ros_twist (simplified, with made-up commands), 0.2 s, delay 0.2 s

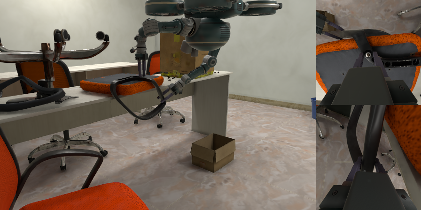R 226 207 673, 37 74 -57, 91 -15 40, 39. L 241 352 859, 0 0 -100, -25 97 0, 30. Camera -1031 1351 1075, 72 -64 -25, -67 -74 -1

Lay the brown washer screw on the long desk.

right_twist: {linear: {x: 0.000, y: 0.000, z: 0.000}, angular: {x: 0.00, y: 0.00, z: 0.00}}
right_gripper: {position: 0.029}
left_twist: {linear: {x: 0.000, y: 0.000, z: 0.000}, angular: {x: 0.00, y: 0.00, z: 0.00}}
left_gripper: {position: 0.002}
